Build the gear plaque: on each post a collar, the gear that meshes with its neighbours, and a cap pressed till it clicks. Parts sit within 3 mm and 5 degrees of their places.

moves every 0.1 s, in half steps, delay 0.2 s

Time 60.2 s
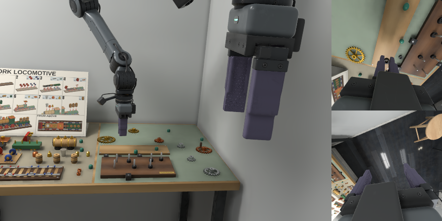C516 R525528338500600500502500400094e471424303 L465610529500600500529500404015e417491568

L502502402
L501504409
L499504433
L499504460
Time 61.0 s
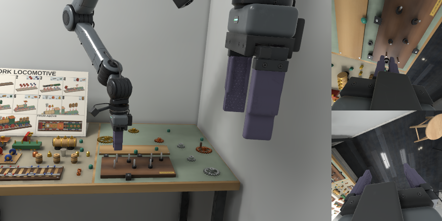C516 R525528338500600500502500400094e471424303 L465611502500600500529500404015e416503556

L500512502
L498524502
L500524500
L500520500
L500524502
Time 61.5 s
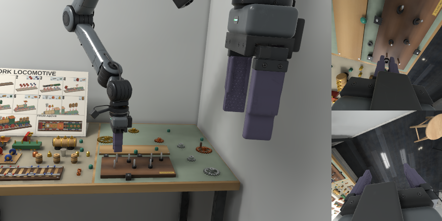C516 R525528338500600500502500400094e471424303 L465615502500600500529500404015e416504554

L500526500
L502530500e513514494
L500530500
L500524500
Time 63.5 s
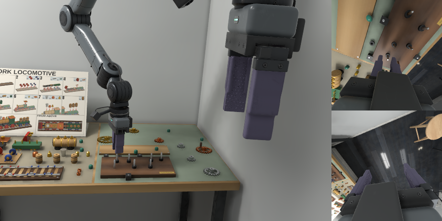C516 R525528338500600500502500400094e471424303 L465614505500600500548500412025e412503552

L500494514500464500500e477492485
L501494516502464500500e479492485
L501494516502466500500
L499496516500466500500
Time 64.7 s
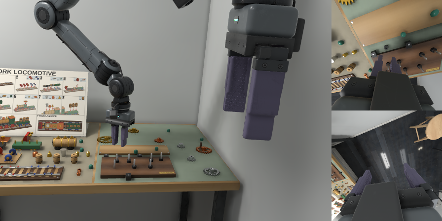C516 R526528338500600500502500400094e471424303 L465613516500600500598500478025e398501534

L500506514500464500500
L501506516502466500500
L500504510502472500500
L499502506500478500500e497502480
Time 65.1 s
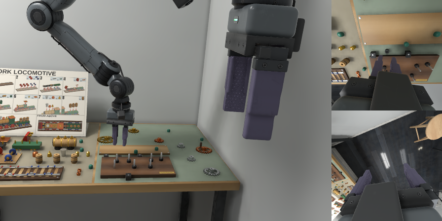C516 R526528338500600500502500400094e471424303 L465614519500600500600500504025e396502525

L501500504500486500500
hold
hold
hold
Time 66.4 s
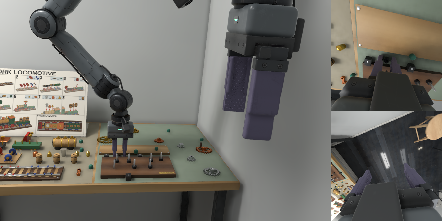C516 R526528338500600500502500400094e471424303 L466628519500600500599500517025e401509521

hold
hold
hold
hold
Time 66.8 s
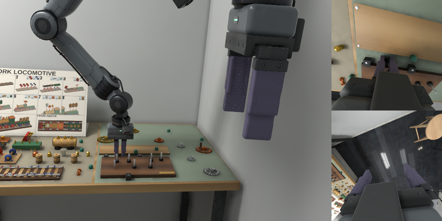C516 R526528338500600500502500400094e471424303 L465628519500600500599500517014e401509521

hold
L500480500e491490508
L500462500500502500500e481482509
L500468498500510500500e486484512
L499480494500520500500
L501482492500528500500
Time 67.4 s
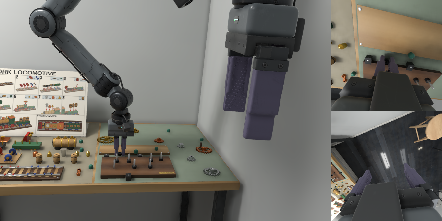C516 R525528338500600500502500400094e471424303 L465623519500600500599500515014e399506523

L500478488500534500500
L500474486500536500500
L500474486498536500500
L499476484498536500500
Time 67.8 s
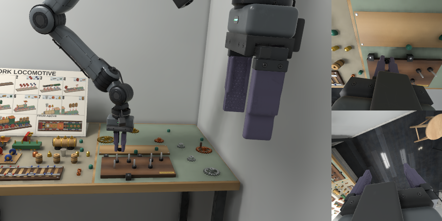C516 R526528338500600500502500400094e471424303 L465617516501600500599500489014e398503530

L499478482500536500500e509490543
L499480480500536500500e513490544
L501482480500536500500
L500486474500536500500
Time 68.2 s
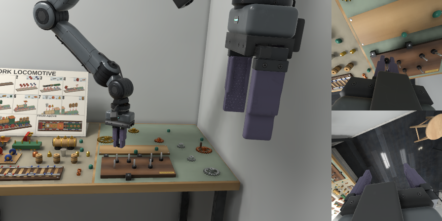C516 R525528338500600500502500400094e471424303 L465613513500600500594500465014e399501538

L501492471500536500500
L501496471500536500500
L499498472500536500500
L499500472500536500500
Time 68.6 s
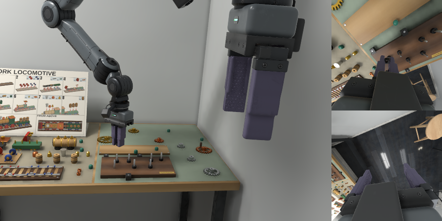C516 R526528338500600500502500400094e471424303 L465610507500600500581500441014e404501545

L499502470500536500500
L499502470500536500500e536514524
L499500470500536500500
L501500471500536500500
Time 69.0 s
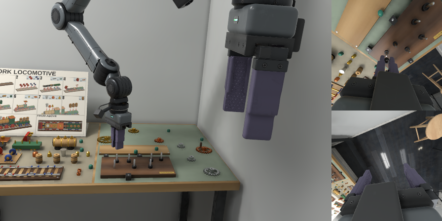C516 R526528338500600500502500400094e471424303 L465610500500600500558500419014e411503551

L499502470500536502500
L499504472500536502500
L500504474498534500500
L499502482498530500500
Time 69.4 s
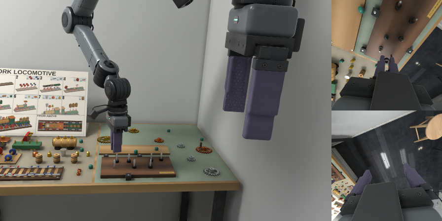C516 R525528338500600500502500400094e471424303 L465611494500600500537500407014e419507553

L498500488500524500500
hold
L500500498500504500500
hold
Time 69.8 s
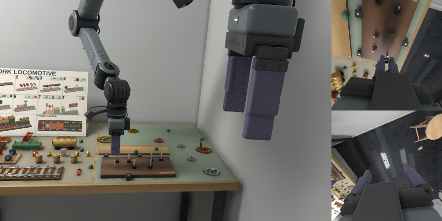C516 R526528338500600500502500400094e471424303 L465611490500600500517500401014e423508555

hold
L502512500
L500524500
L500524500
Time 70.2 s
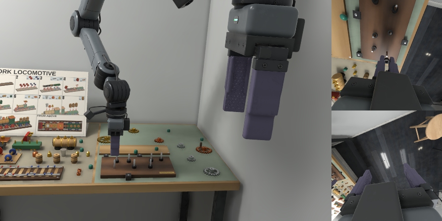C516 R525528338500600500502500400094e471424303 L465612490500600500516500401014e423509554

L500522500
L500522500
L500526498
L500530500
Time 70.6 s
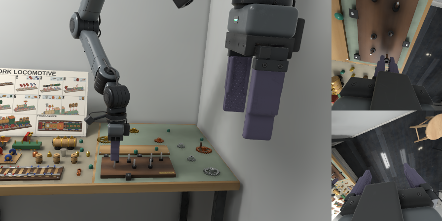C516 R526528338500600500502500400094e471424303 L465617490500600500516500401014e423510552

L500530500
L500522500
L500514500500500500510
hold
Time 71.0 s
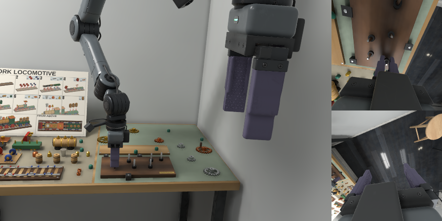C516 R526528338500600500502500400094e471424303 L465623490500600500516500401014e424513549

L500502500
hold
hold
hold
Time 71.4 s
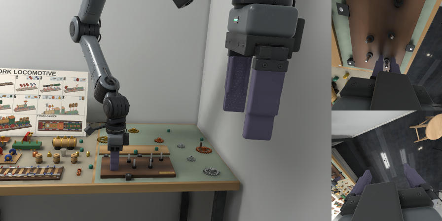C516 R526528338500600500502500400094e471424303 L465624490500600500516500401024e424513548

L500486500
L500470500e501488518
L500460502
L503454504
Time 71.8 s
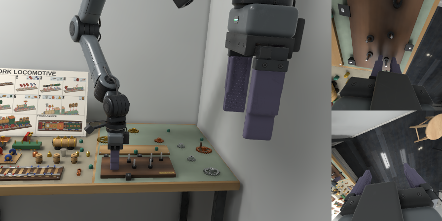C516 R525528338500600500502500400094e471424303 L465620490500600500516500401024e424512550

L514460512500504498500
L532474523500510498500
L559484541500514498500
L580488556499516496500
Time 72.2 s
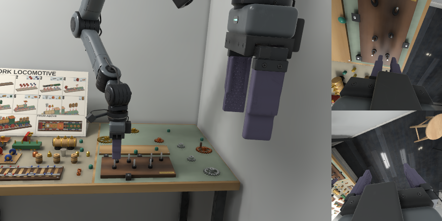C516 R525528338500600500502500400094e471424303 L470612494501600500511500401024e424508555

L589492562499516496500
L589498562499516496500e527512502
L590500564499518496500
L592500566499518496500
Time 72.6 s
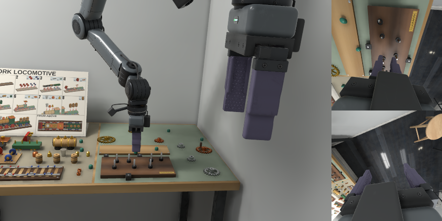C516 R525528338500600500502500400094e471424303 L489611507504600499498499400024e427509556

L589500562499516496500
L589500562499516496500
L592500564499516496500
L592498564499516496500
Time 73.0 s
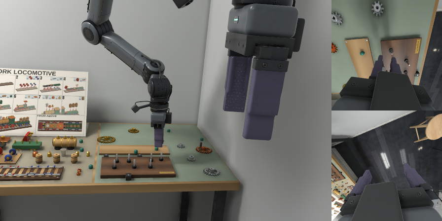C516 R525528338500600500502500400094e471424303 L509611522507600497485499401024e438513557

L589498562499518496500
L590500564501518496500
L589500562501516496500
L589500562499516496500
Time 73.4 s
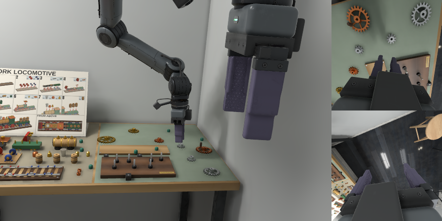C516 R526528338500600500502500400094e471424303 L527611534510599496474499404024e452514559

L587504563499516496500
L580508558499516494500
L557510539499514496500
L534510523502512498500
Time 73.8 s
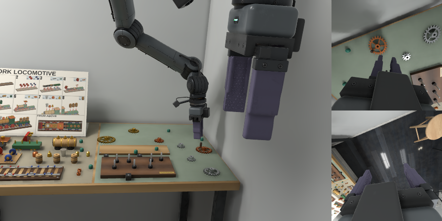C516 R526528338500600500502500400094e471424303 L546612547513599494462499408024e469513559

L516506510
L505502503
hold
hold
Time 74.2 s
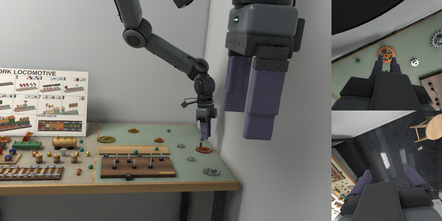C516 R525528338500600500502500400094e471424303 L551613551513599494457500410024e474512558

L500522498
L500542500
L500546498
L500538500500500498500
L500530500
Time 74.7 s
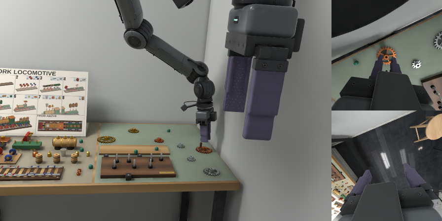C516 R526528338500600500502500400094e471424303 L551621550513599494457500410024e476514555

L498522500500500500476
L502512500
L502504500
hold
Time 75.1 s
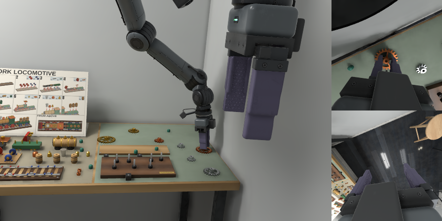C516 R526528338500600500502500400094e471424303 L551625550514599493457500410024e479515553

hold
hold
hold
L500480502
L498460500
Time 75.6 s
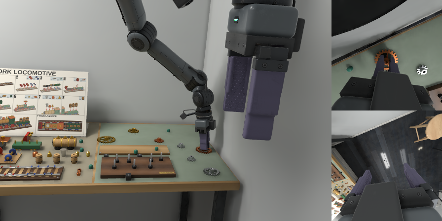C516 R526528338500600500502500400094e471424303 L551626550514599494457500410017e479515552

L491454497500496500500
L482456489500490500500
L465446473498486500500
L447440462498484500500
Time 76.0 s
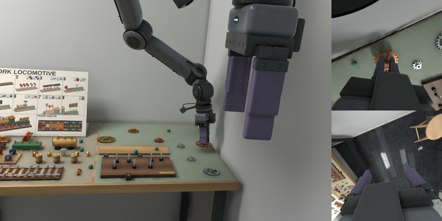C516 R526528338500600500502500400094e471424303 L549616549514599494460501408017e472513557

L431462453500484500500
L422488444500484500500
L417500437498484500500
L415502439498484500500
